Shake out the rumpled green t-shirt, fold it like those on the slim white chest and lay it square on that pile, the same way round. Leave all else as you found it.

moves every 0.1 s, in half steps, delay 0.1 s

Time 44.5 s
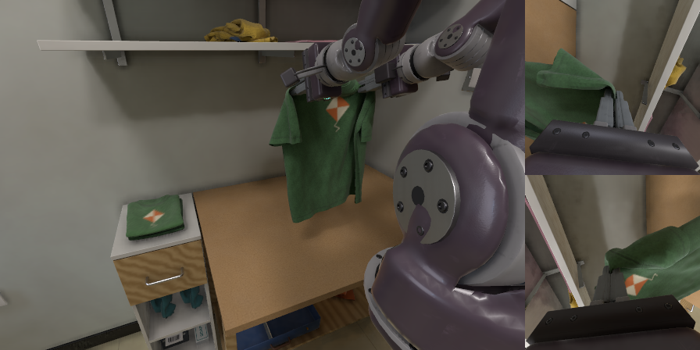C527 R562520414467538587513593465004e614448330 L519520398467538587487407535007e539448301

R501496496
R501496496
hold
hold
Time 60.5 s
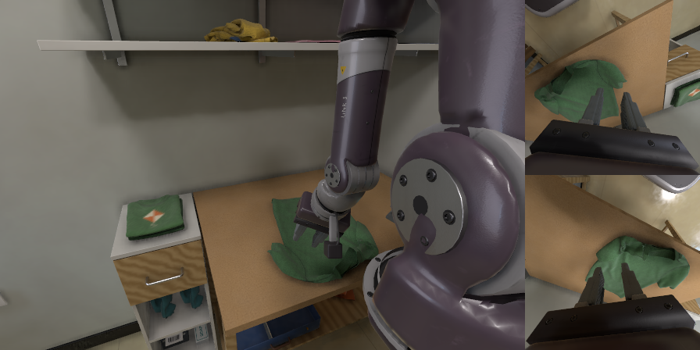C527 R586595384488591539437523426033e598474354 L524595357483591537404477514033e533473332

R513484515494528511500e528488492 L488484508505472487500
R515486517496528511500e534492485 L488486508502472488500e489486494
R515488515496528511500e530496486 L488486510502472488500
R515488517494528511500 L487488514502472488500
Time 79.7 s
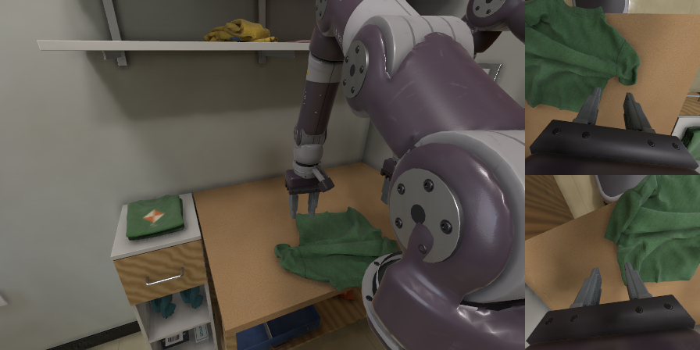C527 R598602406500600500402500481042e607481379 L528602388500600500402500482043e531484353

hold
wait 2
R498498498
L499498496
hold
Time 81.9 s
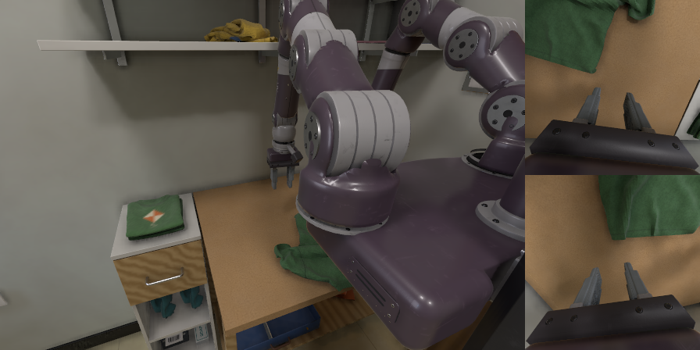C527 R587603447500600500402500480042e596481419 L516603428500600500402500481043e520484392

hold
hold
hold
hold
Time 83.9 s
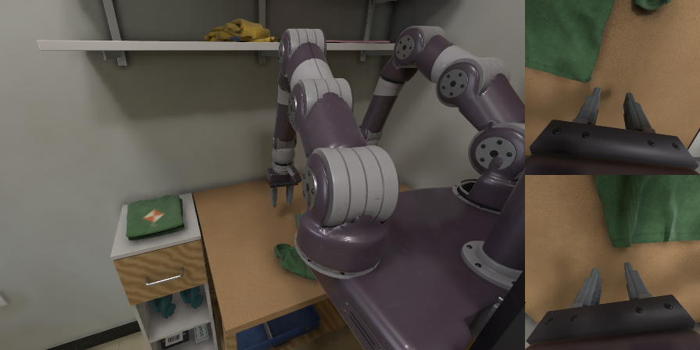C527 R587620446499600500402499480042e596498419 L516619427500600501402500481043e520502392

hold
hold
R501500486 L512500492500504500500
R501502474 L528502485500510500500
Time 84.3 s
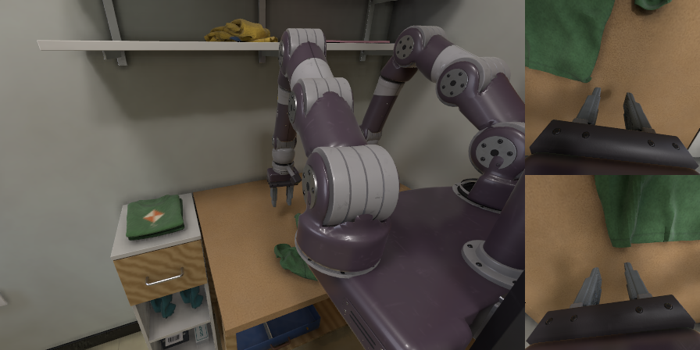C527 R587620445499600500402500480042e596498419 L517620427500600500402500482043e521502392

R504508464 L539506478500514500500
R503514456500502500500 L546514477500518500500
R502520462 L541520478500520500500
R502524470 L532524482500518500500
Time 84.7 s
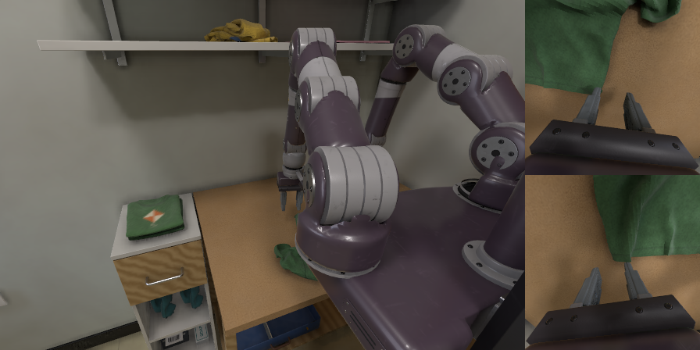C527 R588623437499600501402499481042e594499419 L526623422499600500400499495043e527502393

R500528480 L524530485498514498500
R501530486 L517534489498510498500
R500528492 L509532494
R499520496 L505526495
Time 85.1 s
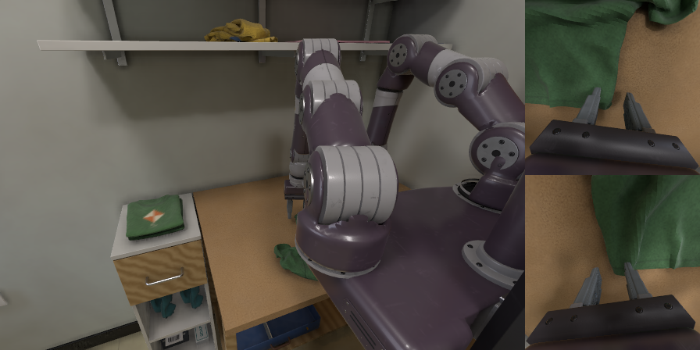C527 R588630435499600500402499481042e593504421 L530630420500600499400500502043e529508396

R501510496 L501514496502500500500
R500502498500502498500
hold
R500498498500500500500
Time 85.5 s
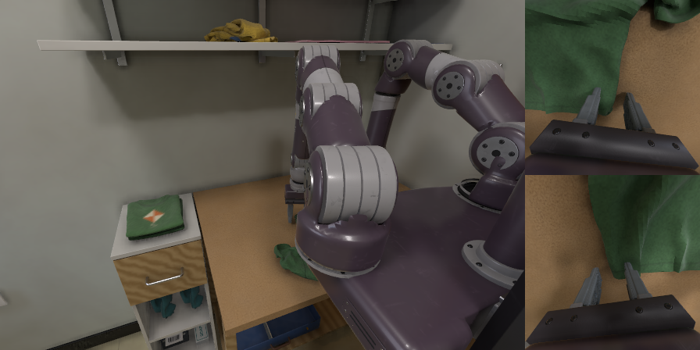C527 R588632434500600500402500482042e592506421 L530632420500600500400500502043e530509396

hold
hold
hold
R498500498 L500500498
R498502498 L500502498
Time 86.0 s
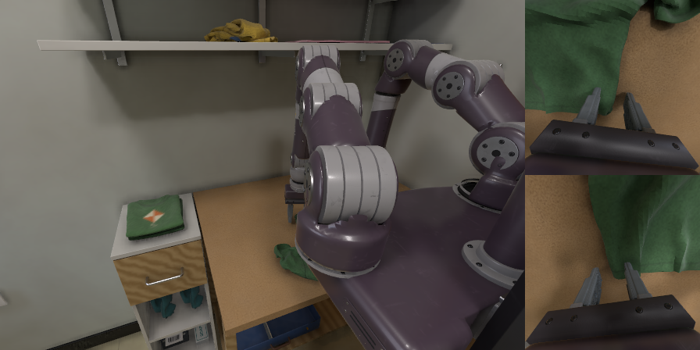C527 R588632434500600500402500482042e592506422 L530632420500600500400500502043e530509396

R500502498 L500504498
R500502498
R500502498 L500502498
R500502498 L500504498
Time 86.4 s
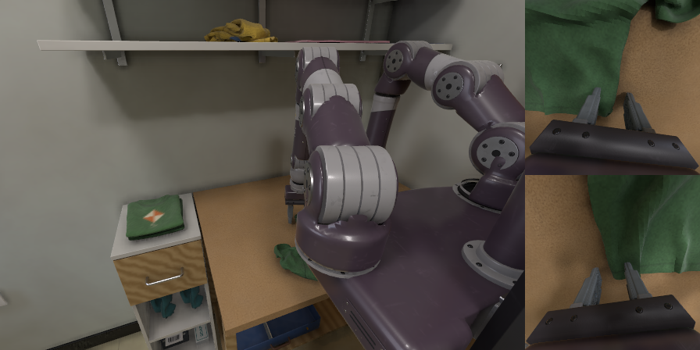C527 R588633434500600500402500481042e592507422 L530633420500600500400500502043e530510397

R500502498
R498502498 L498502498
R498502498 L498502498
R500502498 L500504498
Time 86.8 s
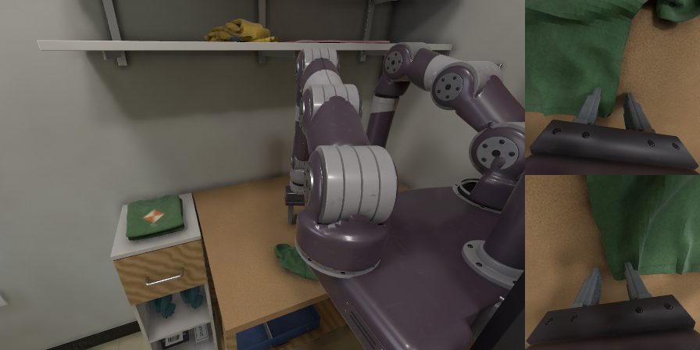C527 R588633434500600500402500481042e592507422 L530634420500600500400500502043e530511397

hold
hold
hold
hold
R498498498500500500460 L498498498500500500460
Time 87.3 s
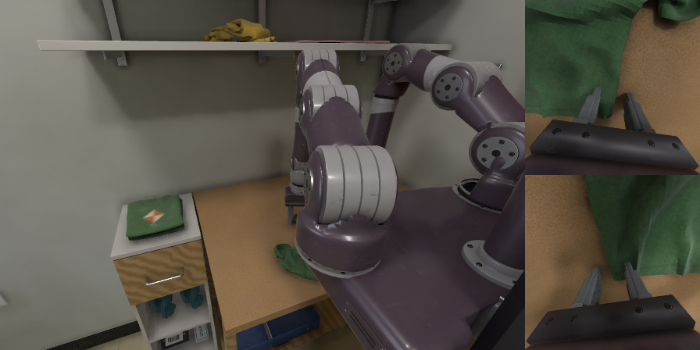C527 R588634434500600500402500482042e592508422 L530635420500600500400500502043e530511397

R500498498500500500460 L498498498500500500460
R500498498500500500475 L500498500500500500475
R500500498
R500502498 L500502498
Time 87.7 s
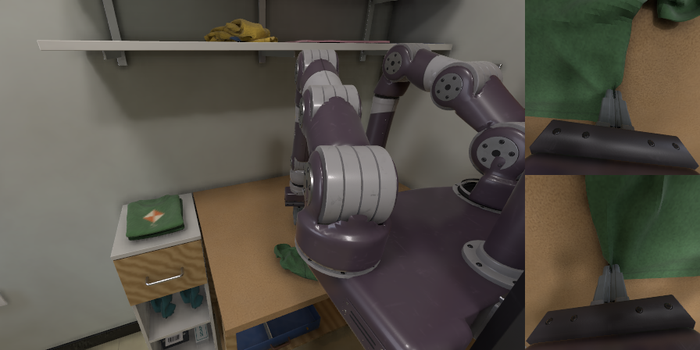C527 R588634434500600500402500482003e592508422 L530634420500600500400500502003e530511397

R500502498
L500502498
L500504498
R500502498
hold
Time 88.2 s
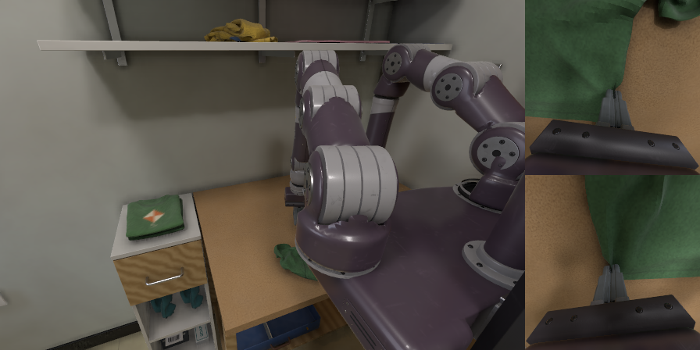C527 R588634434500600500402500482003e592508422 L530635420500600500400500502003e530512397

hold
R500502498
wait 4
L498502498
R500504498
hold
R500502498
hold
R500502498
hold
hold
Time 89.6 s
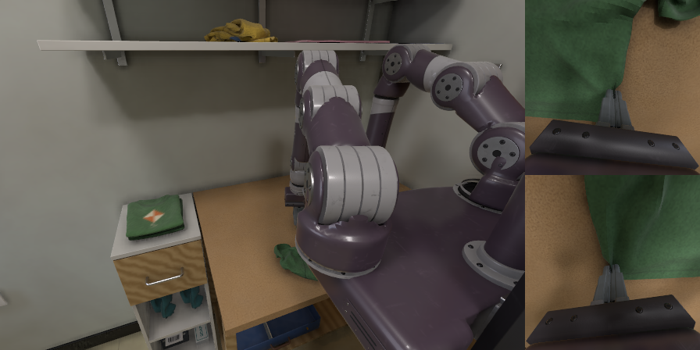C527 R588634434500600500402500482003e592508422 L530635420500600500400500502003e529512397

R498488500 L499490496500498500500
R494474501500498500500 L497474495500494500500
R489458502 L493456492500492500500
R487444501500498498500 L492444490500490500500
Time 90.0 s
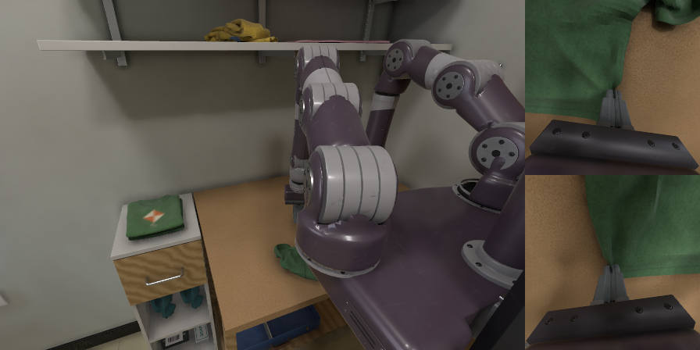C527 R587629435500600500402500481003e592503420 L530630419500600500400500499003e529507395

R485438501500496498500 L490438490500488500500
R486440499 L490440490500488500500
R486440499500498500500 L490442490498490500500
R486440497500496500500 L490442490498490500500
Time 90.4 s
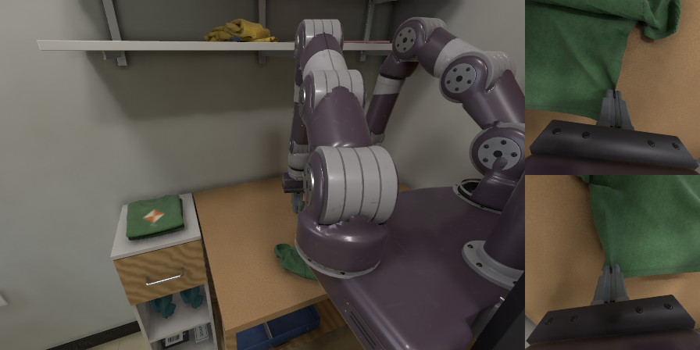C527 R584617435501600501402501479003e592495415 L528618418500600501400500491003e528498390

R487440495 L490440488500490500500
R487440493498496500500 L491440486500490502500
R487440495498494500500 L492442482498492502500
R487440495500494500500 L492444482498492500500
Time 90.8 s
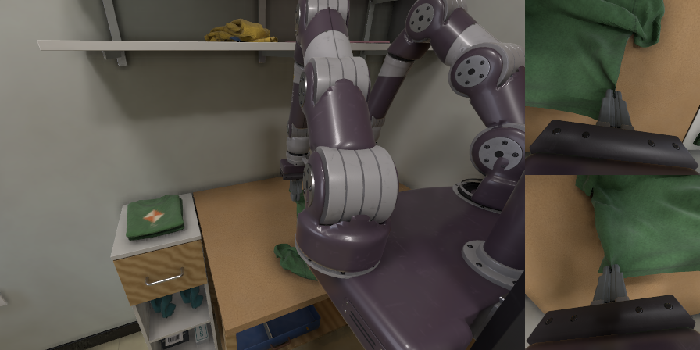C527 R581602434501600500403501475003e594483404 L526604415500600500401500483003e526486380

R487440493500496502500 L492442482500490500500
R486440491500496502500 L492442480500490500500
R486440491498494500500 L492442478500492500500
R486442491 L493446476498492500500
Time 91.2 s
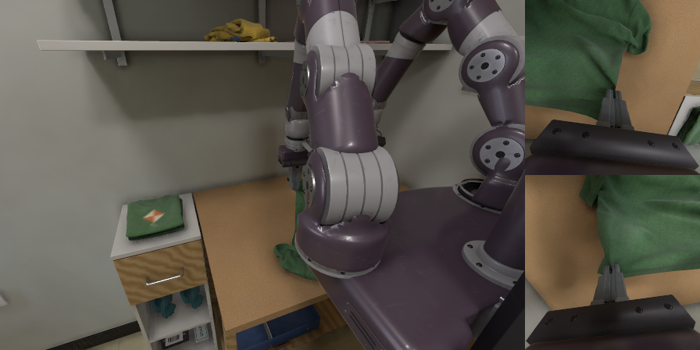C527 R578589433500600501404500472003e596476396 L524591410500600501403500477003e526477370

R490454492500496500500 L494456480498492500500
R493466494500496500500 L495468485
R497482497 L498482491
hold
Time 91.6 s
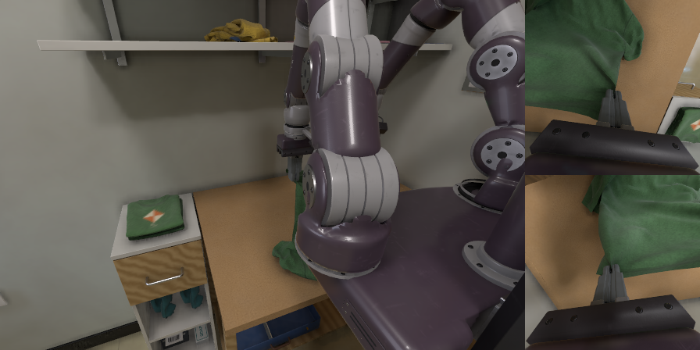C527 R576581431501600500405501470003e598472391 L523584407500600500404500473003e525472364

hold
hold
hold
hold
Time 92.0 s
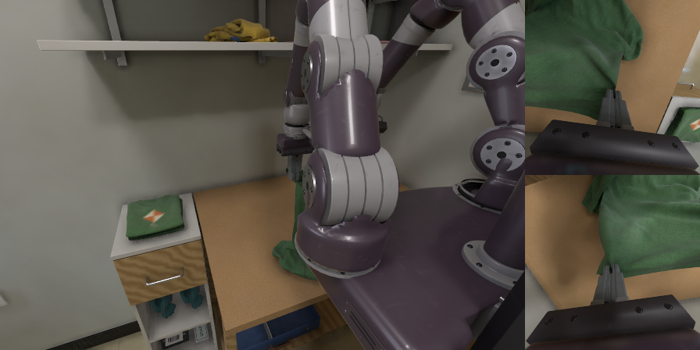C527 R576582432500600500405500470003e598472391 L523584407500600500404500473003e525473364

L500498498500498500500
R498498500 L500500500
R494504507 L494506507
R488512518 L488512516
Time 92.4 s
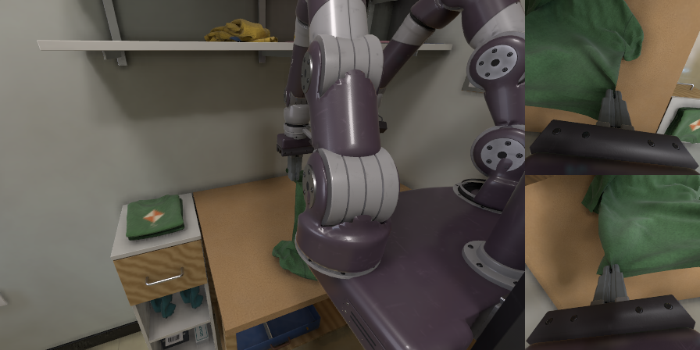C527 R576582432500600500405500470003e598472391 L523584408500600500404500473003e525473364

R480520528500498500500 L482520527500498500500
R476526536 L476526534502496502500
R476530538502498502500 L475528533502496502500
R476530538502498502500 L476530534
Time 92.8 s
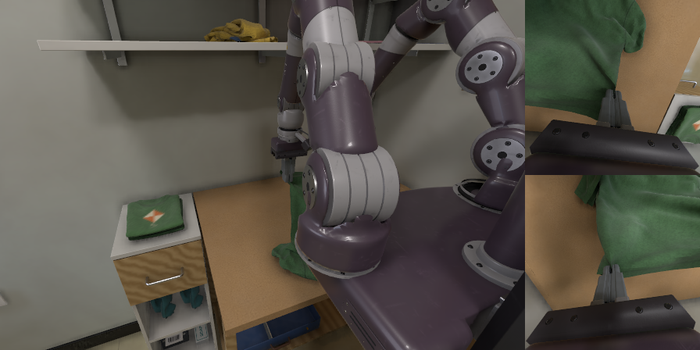C527 R570588440500600500405500468003e593479399 L517590415500600499404500471003e523478372

R476530536502498500500 L479530532502496500500
R476532534502498500500 L477532530
R478534534 L477534530502498500500
R478536534502498500500 L479534530502496500500
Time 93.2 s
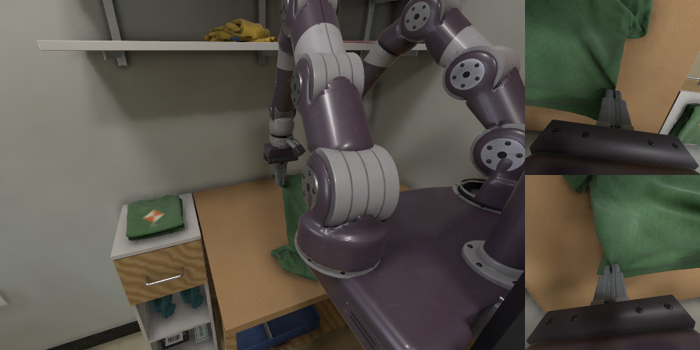C527 R566594447500600500405500467003e589485405 L513597422500600500405500469003e520484378

R479536532 L482534529
R481536531502498502500 L482536529
R484538529 L482538527502498502500
R484542529502498500500 L482538525
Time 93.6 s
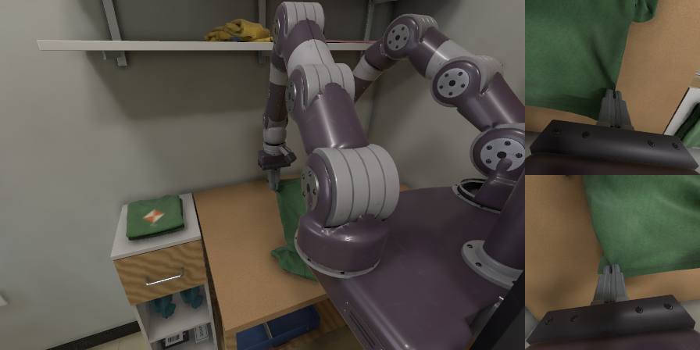C527 R561604455500600500406500466003e584496413 L508606429500600500406500467003e516494387

R482544527 L485540523500496500500
R482544525 L485542523
R484544525 L485544523502498500500
R486544526502498502500 L485542521
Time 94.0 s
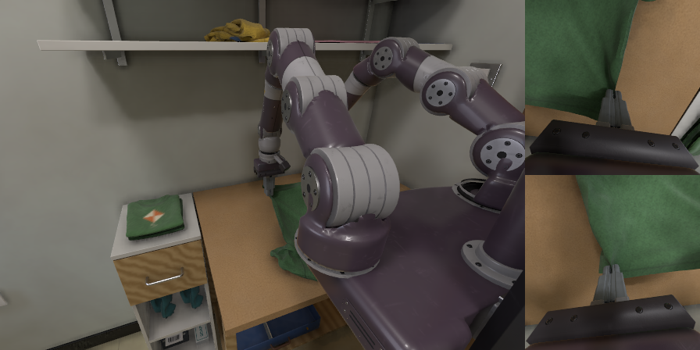C527 R557614462500600500406500466003e581508419 L505616435500600499406500465003e513504392

R486544526 L485542521502498500500
R486544526 L487542524
R486546526 L486542526
R486544526 L487540524
